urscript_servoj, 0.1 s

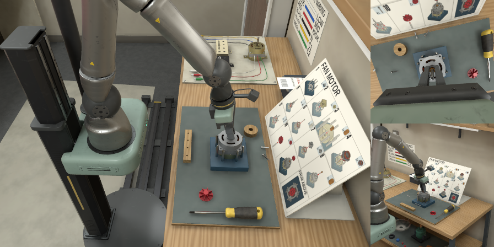R joints -10 6 -18 132 3 28 -2, 440 -51 120, 25 -4 -97, -13 -99 1, 13. Torso joints 470. Base. Camera 342 -717 802, -5 72 -69, 100 5 -2
servoj([-0.1783, 0.1036, -0.3127, 2.2955, 0.0514, 0.4942, -0.0383])
rq_move(224)
set_torso([0.470])
set_base([0.000, 0.000, 0.0000])

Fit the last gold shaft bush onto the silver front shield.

servoj([-0.1760, 0.1104, -0.3112, 2.2990, 0.0571, 0.4843, -0.0438])
rq_move(233)
set_base([0.000, 0.000, 0.0002])
